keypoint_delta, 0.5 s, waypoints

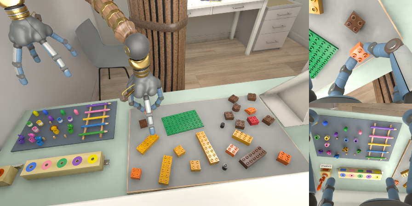R -440 326 568, 0 100 0, 83 0 -56, 195, tips 0 -110 179, 109 0 179, 0 109 179, -109 0 179. L -75 525 497, 0 100 -1, -99 0 -17, 25, tips 0 21 178, 140 0 162, 0 -23 178, -141 0 162. Base. Camera 595, -6 71 70, 100 9 0

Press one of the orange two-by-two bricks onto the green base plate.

R501500499501500500501500500 L600510474515500501485500500t500475484i485500510m500536475r515500510 B500500500
